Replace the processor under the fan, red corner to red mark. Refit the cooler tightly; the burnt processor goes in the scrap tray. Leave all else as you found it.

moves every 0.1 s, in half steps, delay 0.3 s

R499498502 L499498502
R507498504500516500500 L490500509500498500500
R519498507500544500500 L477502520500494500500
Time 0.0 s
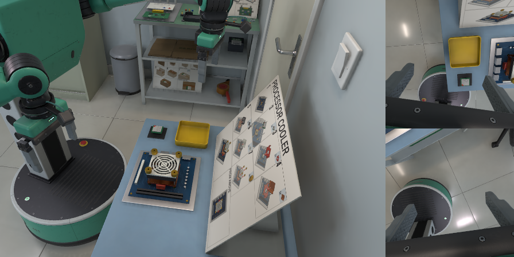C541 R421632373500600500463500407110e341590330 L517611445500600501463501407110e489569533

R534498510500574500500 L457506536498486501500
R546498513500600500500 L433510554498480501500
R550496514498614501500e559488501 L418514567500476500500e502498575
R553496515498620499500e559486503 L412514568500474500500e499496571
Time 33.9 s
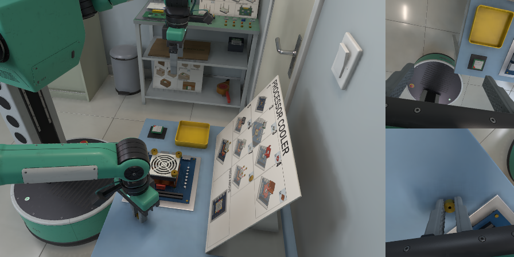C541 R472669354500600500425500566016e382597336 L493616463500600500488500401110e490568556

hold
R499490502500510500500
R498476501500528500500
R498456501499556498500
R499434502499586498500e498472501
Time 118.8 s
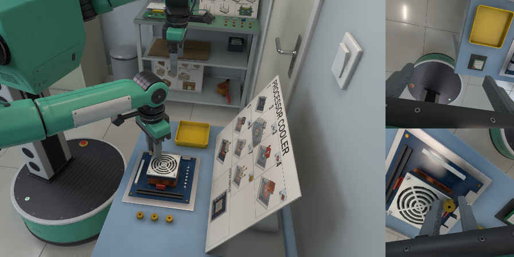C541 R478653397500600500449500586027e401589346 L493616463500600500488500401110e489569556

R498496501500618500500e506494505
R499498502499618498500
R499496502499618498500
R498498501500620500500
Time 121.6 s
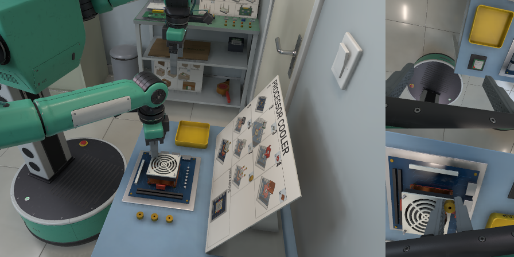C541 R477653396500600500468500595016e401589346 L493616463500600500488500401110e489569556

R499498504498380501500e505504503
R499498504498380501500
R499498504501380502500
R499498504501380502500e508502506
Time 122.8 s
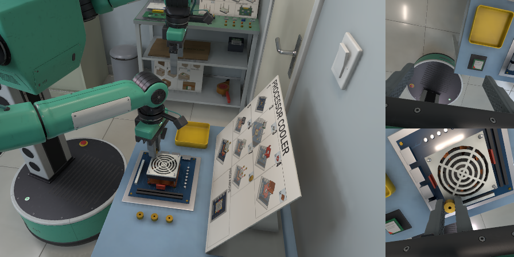C541 R478653396501600500477500403016e401591345 L493616463500600500488500401110e489569556

hold
hold
R497500503500546500511
R497500503500594500500e508494506
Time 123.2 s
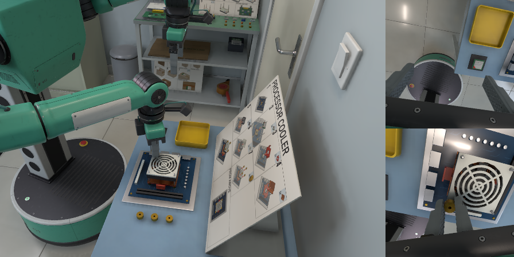C541 R478653396501600500529500404016e401592345 L493616464500600500488500401110e489569556

R499498502500618500500
R500496500500618500500
R498496501499620498500
R498498501501620498500
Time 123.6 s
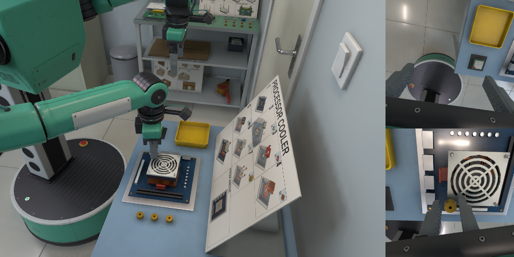C541 R478653397500600500498500400027e401591346 L493616463500600500488500401110e489569556

R498498501501618498500e502498501
R498498501502618499500
R499498502500618500500
R499500502500618500500e506494505
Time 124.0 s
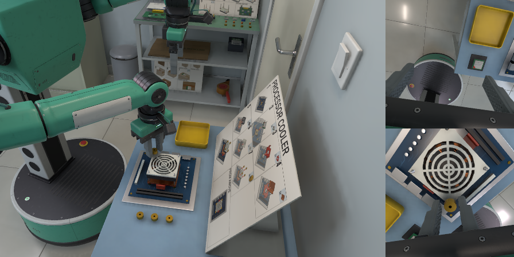C541 R478653397500600500423500436027e401591346 L493616463500600500488500401110e489569556

R498498501499618498500
R498496501499618498500
R498498501501618498500
R499498502501620498500
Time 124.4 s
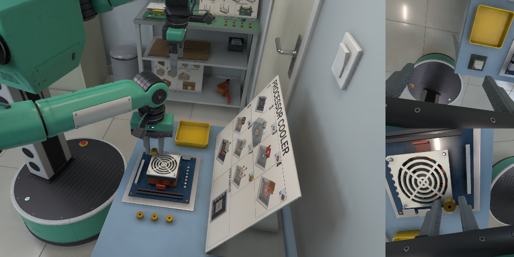C541 R478653397500600500401500515027e401590346 L493616463500600500488500401110e489569556

R498498501500618500500
R498498501500616500500e502494501
R498500501499618498500
R499498502499620498500
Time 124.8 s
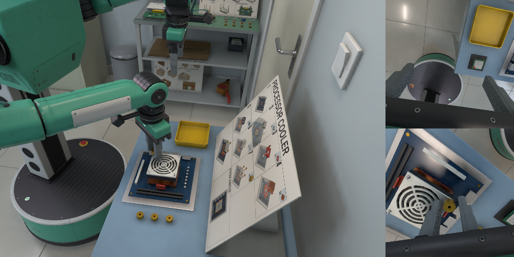C541 R478653397500600500447500585027e401589346 L493616463500600500488500401110e489569556

R499500502502618499500e506498505
R500498500501618498500
R498496501499618498500
R498496501500618500500
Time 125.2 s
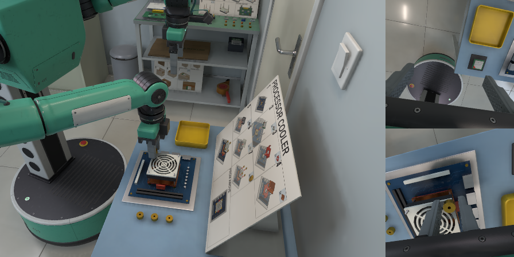C541 R478653397500600500528500596027e401589346 L493616463500600500488500401110e489569556

R498498501500618500500
R498498501500610500500e502496501
R499498502500570500500
R499498502
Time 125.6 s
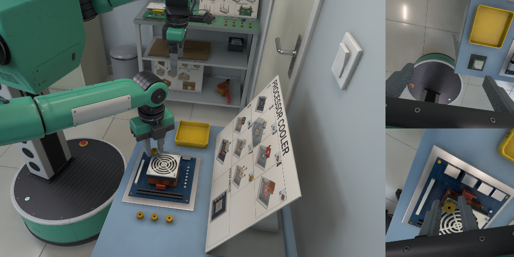C541 R478653397500600500591500542027e401588346 L493616463500600500488500401110e489569556

R498500501500504500500
hold
R498498501499492498481
R498496501500452500500
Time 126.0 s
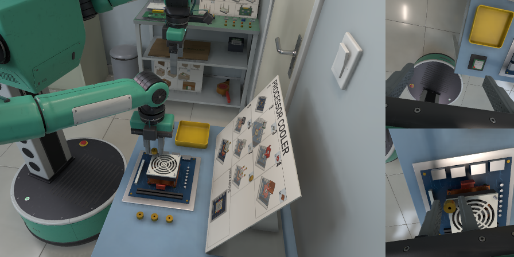C541 R478653397500600500600500491027e401587346 L493616463500600500488500401110e489569556

R498496501500410500500
R498496501500388500500e500502500
R498496501498382501500
R498496501498380501500
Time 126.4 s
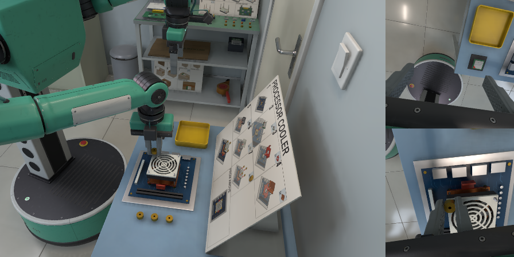C541 R478653397500600500600500504017e401587346 L493616463500600500488500401110e489569556

R498496501498382501500
R498496501498382501500
R498496501498382501500e502500501
R499496502499382502500
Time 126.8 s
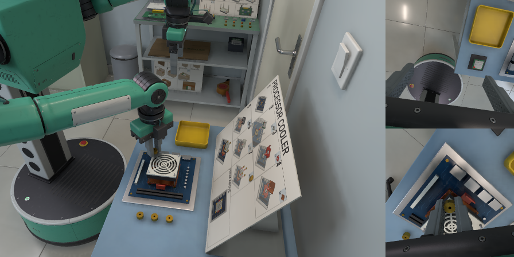C541 R478653396500600500564500577017e401588346 L493616463500600500488500401110e489569556

R499496502499382502500
R499498502498382501500
R499498502498382501500
R499498502498382501500e502502501
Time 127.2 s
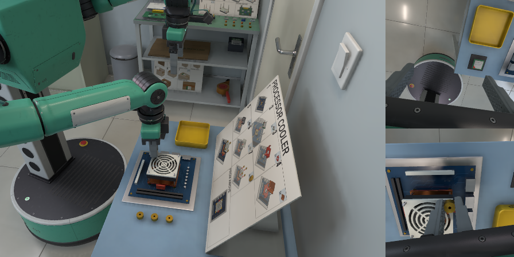C541 R478653396500600500485500599017e401589346 L493616463500600500488500401110e489569556

R499498502498382501500
R499498502500382500500
R499498502500382500500
R499498502498380501500e502502501
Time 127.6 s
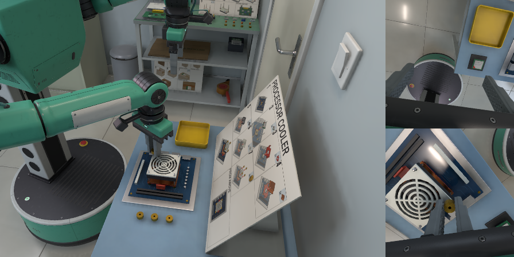C541 R478653396500600500416500554016e401590346 L493616463500600500488500401110e489569556

R499498502498380501500
R499498502499382502500
R499498502499382502500
R499498502501382502500
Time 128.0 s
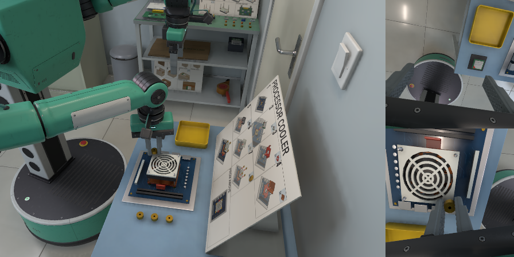C541 R478653396501600500404501473016e401590345 L493616463500600501488500401110e489569556

R497498503500382500500e500500500
R496494501500382500500
R498490501498390501500
R498492501499428502500
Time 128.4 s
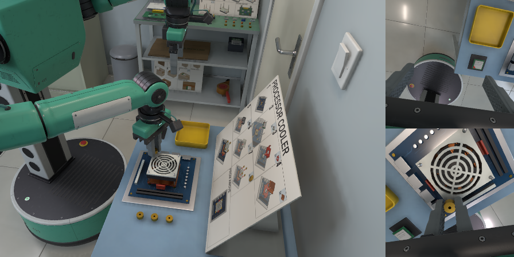C541 R478653396500600500457500410016e401591345 L493616463500600500488500401110e489569556

R499496502
R499498502500496500500
hold
R498496501
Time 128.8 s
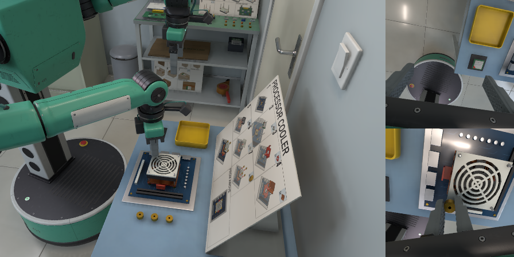C541 R478652396500600500528500404016e401591345 L493616464500600500488500401110e489569556

R498486499500506500500
R496474493500514500500
R488474472499522498500
R478486448499528498500
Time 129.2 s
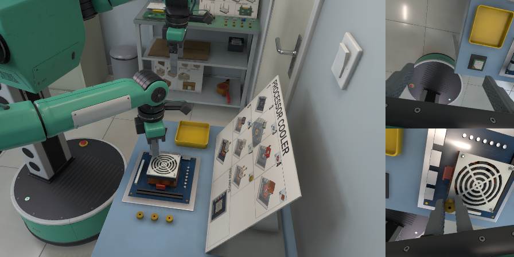C541 R478652396500600500529500404016e401591345 L493616463500600500488500401110e489569556

R468494420500538500500
R460496403500544500500
R458498396500548500500e428498468
R458500396500548500500
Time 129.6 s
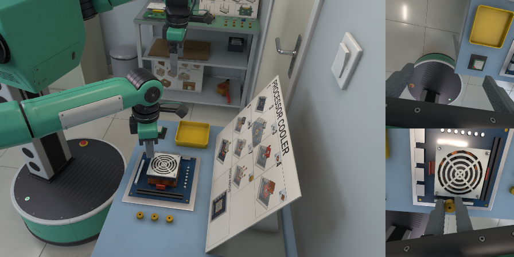C541 R475648389501600500512500401016e396589343 L493616464500600500488500401110e489569556

R461508399500550500500
R464522408500552500500
R475552437500552500500
R485578463500550500500
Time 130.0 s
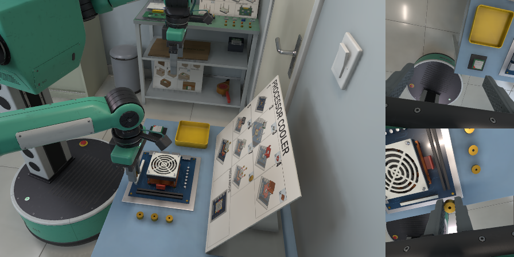C541 R466648367501600500478500402016e381590336 L493616463500600500488500401110e489569556

R493582485500542500500
R499566496499530498500e504520501
R499544502498516499500
R499526502
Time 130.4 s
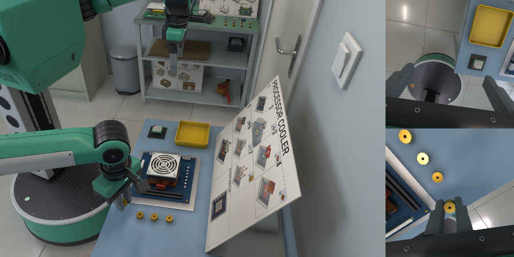C541 R462661355500600501444500417016e373594333 L493616463500600500488500401110e489569556

R499510502500500500500
R499502502
hold
hold
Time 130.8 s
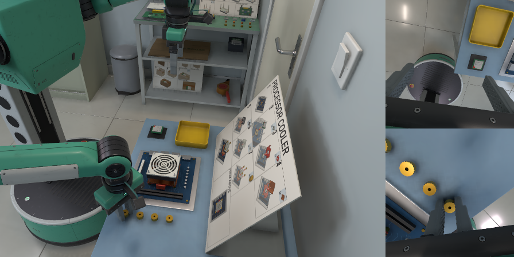C541 R462669355500600500436500423016e373598333 L493616463500600500488500401110e489569556

R499498502
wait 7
R499498502500500500511
hold
hold
hold
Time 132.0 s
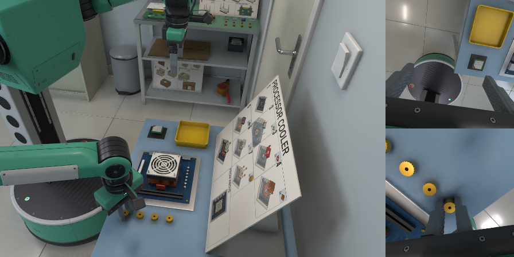C541 R462669355500600500436500423016e373598333 L493616463500600501488500401110e489569556

R498494501
R500482500
R501470502
R499462502
R499466502
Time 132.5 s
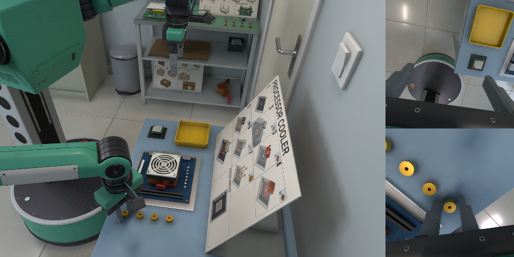C541 R462669355500600500436500423027e373598333 L493616463500600501488500401110e489569556

R499478502
R499490502
hold
hold
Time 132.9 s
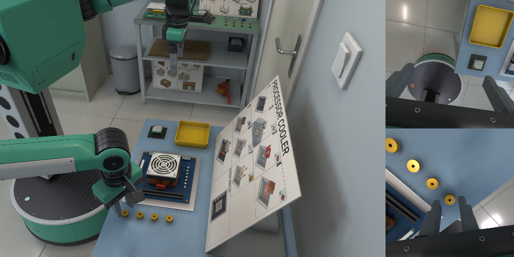C541 R462662355501600500436500423027e373596333 L493616463500600501488500401110e489569556

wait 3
R499498504
hold
hold
R501494502500502500540
R499482502500508500540
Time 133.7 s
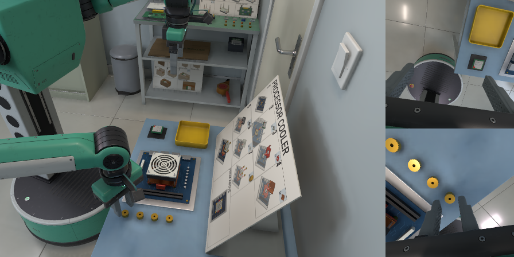C541 R462662355500600500436500423027e373595333 L493616463500600501488500401110e489569556

R499466502500516500540
R505442509500532500540
R513426521500550500525
R530432545499560498500
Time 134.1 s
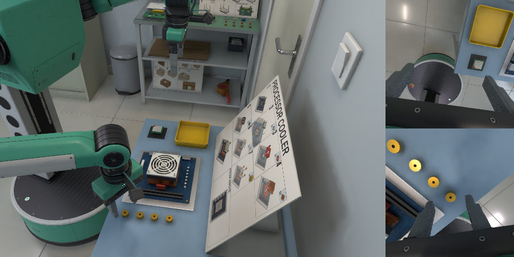C541 R462660355500600500433500426059e373595333 L493616463500600501488500401110e489569556

R545454566500562500500e561476521
R557476579500560500500e580482530
R563490583500556500500e584488535
R561498586500554500500
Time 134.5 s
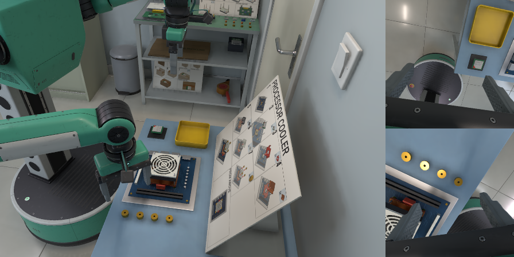C541 R466647361501600500411501454093e376591334 L493616463500600501488501401110e489569556

R558502583499552498500
R547514567499542498500
R533528548499530498500
R518546524500516500500
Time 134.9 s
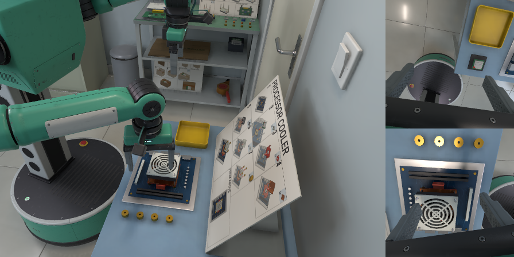C541 R479646378500600500400500493093e392588341 L493616463500600501488501401110e489569556

R505558509
R498560501
R498550501
R498540501
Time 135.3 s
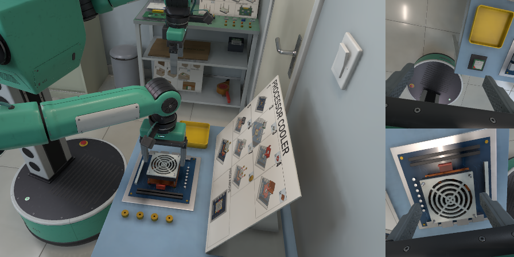C541 R486653386499600500401499512093e403590347 L493616464500600500488500401110e489569556

R498532501
R498518501
hold
hold
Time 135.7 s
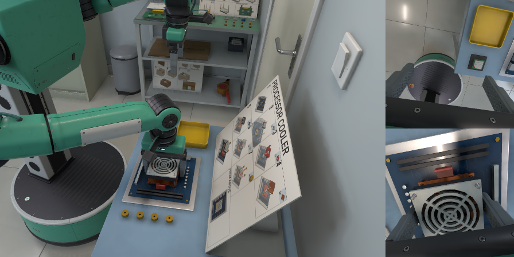C541 R486664386500600500401500512093e403595347 L493616463500600500488500401110e489569556

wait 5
R498498501500500500477
hold
hold
hold
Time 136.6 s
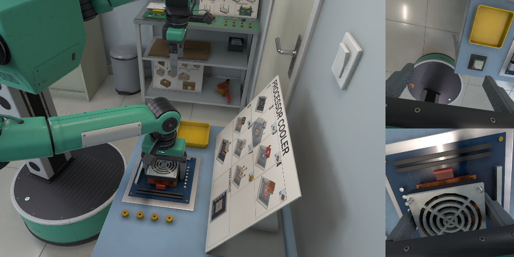C541 R486665386500600500401500512093e403597347 L493616463500600500488500401110e489569556

R500490500
R498480501
R498464501
R499452502
R501448502e501472502
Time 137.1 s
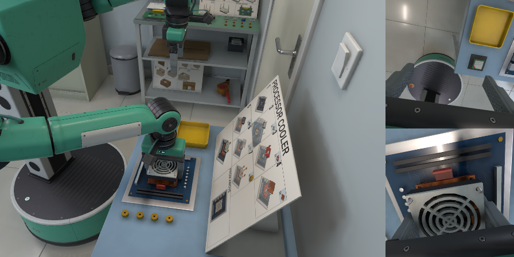C541 R485665386500600500401500512082e403597347 L493616463500600500488500401110e489569556

R499446502
R498450501
R498458501
R498472501
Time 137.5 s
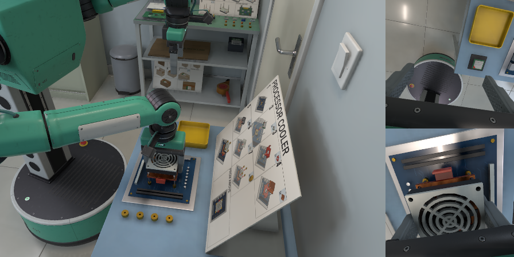C541 R486658386500600500401500512082e403593347 L493616463500600500488500401110e489569556

R499484502
hold
hold
hold
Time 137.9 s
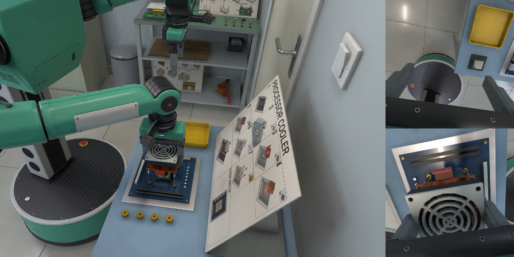C541 R486650386500600500401500512082e402589347 L493616463500600500488500401110e489569556

R496494495 L497504489499500498460
R495494483 L494510473499500498460
R493494464 L490522445500500500460
R493496448 L487530422498500501472
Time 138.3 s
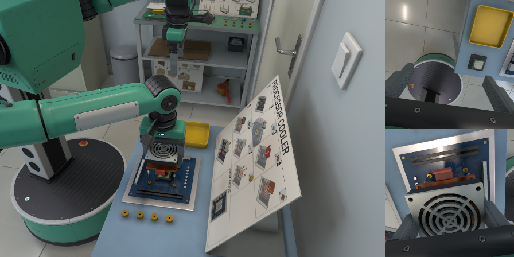C541 R486649386500600500401500512082e402589347 L493616463500600500488500401109e489569556

R488496426 L485536408
R486494410 L486538404e498514402
R485496400 L485538402
R485504394 L484538405
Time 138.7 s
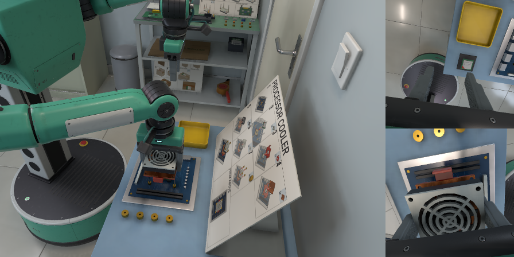C541 R485649378500600500401500511082e399589345 L491621450500600500488500401050e490571546

R485520394 L486540406
R485532400 L486538406
R487542410 L486538404e472526400
R489548422 L486538404e464524396
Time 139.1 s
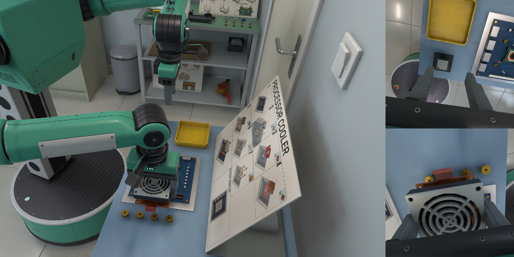C541 R482651356500600500401500511082e392590340 L489630430500600500488500401050e489574526

R490544440 L486538406e459528398
R492536454 L486538406e452532402
R495522470 L487538408
R497510484 L487532416
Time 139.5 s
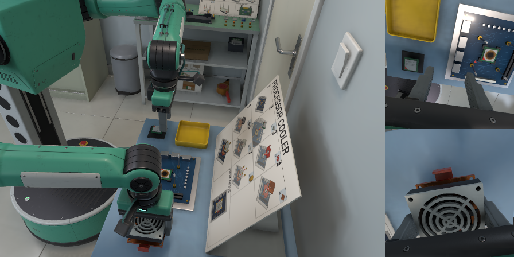C541 R479661337500600500401500512082e387595338 L486638409500600500488500401050e484579505

R498500494 L490524438
L495514462
L497506484
L499500496
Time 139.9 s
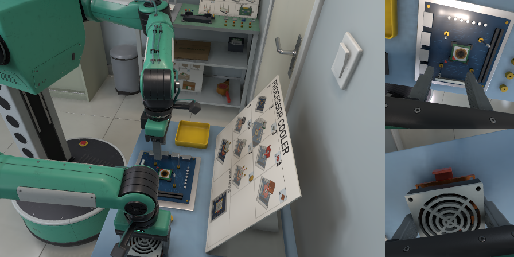C541 R479666331500600500401500512082e387598338 L483646390499600500488500401050e473586485

hold
hold
hold
hold
R497494505 L499496504
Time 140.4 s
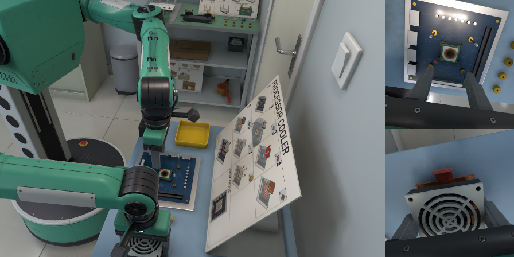C541 R479666331500600500401500512082e387598338 L483648387500600500488500401050e469589479

hold
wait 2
L504508505500500500497
L510522505500500500497
L516542504
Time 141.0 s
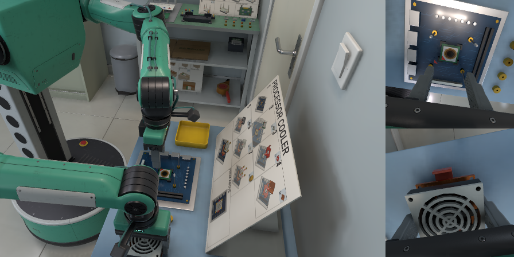C541 R479666331500600500401500512082e387598338 L483648387500600500488500401050e469589480

L516554504
L510556505
L504546505e493526490
L499532504
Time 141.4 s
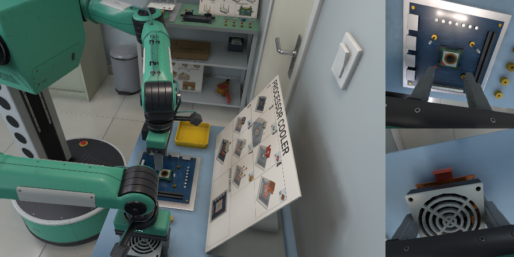C541 R479666331500600500401500512082e387598338 L485652387500600500488500401047e469592479

L499522502
L499512502
hold
hold
